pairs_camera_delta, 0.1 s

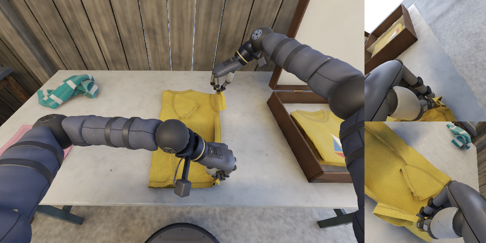R 156 -130 637, 0 66 75, -100 0 0, 0, tips 14 41 125, 21 51 126, 2 48 125, -13 47 122, -28 49 109. L 111 160 450, 15 66 74, -99 10 12, 0, tips 15 -38 125, 22 -50 126, 4 -49 126, -13 -47 121, -28 -49 109. Base. Head 0 49. Camera 482, 0 -66 -75

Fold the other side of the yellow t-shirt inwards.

R: position x=-27 y=-5 z=-6 rotation rx=+0.0 ry=+0.0 rz=+0.0 grip=+1 thumb thumb_x=+7 thumb_y=+42 thumb_z=-25 index index_x=-3 index_y=-25 index_z=-13 middle middle_x=+3 middle_y=-10 middle_z=-6 ring ring_x=+0 ring_y=+0 ring_z=+0 little little_x=+0 little_y=+0 little_z=+0 | L: position x=-9 y=-1 z=-1 rotation rx=+0.0 ry=+1.5 rz=-1.3 thumb thumb_x=+7 thumb_y=-41 thumb_z=-24 index index_x=-4 index_y=+24 index_z=-13 middle middle_x=+1 middle_y=+13 middle_z=-7 ring ring_x=+0 ring_y=+0 ring_z=+0 little little_x=+0 little_y=-1 little_z=+0 | base forward=+0 left=+0 turn_left=+0.0
